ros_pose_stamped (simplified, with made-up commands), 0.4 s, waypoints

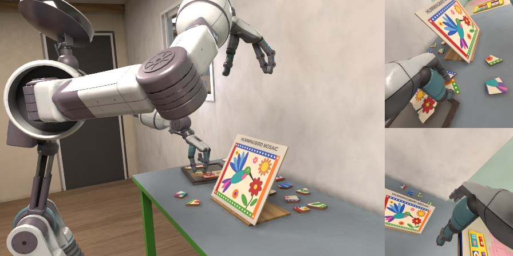R 648 -243 548, 0 0 -100, 100 0 0, 119, tips 21 -14 152, 30 130 154, 6 130 155. L 588 233 91, -10 -11 -99, -77 63 1, 15, tips 21 -33 154, 24 -83 155, 9 -55 79. Base. Camera 221 -1223 538, 23 96 -16, 97 -24 -6
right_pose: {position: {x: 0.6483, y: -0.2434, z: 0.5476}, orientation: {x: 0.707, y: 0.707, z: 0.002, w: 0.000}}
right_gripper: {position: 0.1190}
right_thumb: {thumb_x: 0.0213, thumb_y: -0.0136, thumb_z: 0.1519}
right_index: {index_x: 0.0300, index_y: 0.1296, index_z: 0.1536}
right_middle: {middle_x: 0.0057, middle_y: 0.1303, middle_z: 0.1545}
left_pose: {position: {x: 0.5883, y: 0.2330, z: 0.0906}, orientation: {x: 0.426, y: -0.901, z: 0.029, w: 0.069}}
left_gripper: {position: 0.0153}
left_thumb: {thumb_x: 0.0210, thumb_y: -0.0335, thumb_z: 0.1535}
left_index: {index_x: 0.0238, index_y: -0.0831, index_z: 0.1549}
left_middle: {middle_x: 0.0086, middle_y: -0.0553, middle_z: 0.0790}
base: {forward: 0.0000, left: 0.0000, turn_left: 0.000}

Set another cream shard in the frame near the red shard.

right_pose: {position: {x: 0.6485, y: -0.2433, z: 0.5461}, orientation: {x: 0.707, y: 0.707, z: 0.000, w: 0.000}}
left_pose: {position: {x: 0.5918, y: 0.2681, z: 0.0906}, orientation: {x: 0.219, y: -0.972, z: 0.017, w: 0.089}}
left_gripper: {position: 0.0006}
left_thumb: {thumb_x: 0.0232, thumb_y: -0.0520, thumb_z: 0.1485}
left_index: {index_x: 0.0261, index_y: -0.0645, index_z: 0.1497}
left_middle: {middle_x: 0.0086, middle_y: -0.0554, middle_z: 0.0789}
base: {forward: -0.0001, left: -0.0001, turn_left: 0.000}
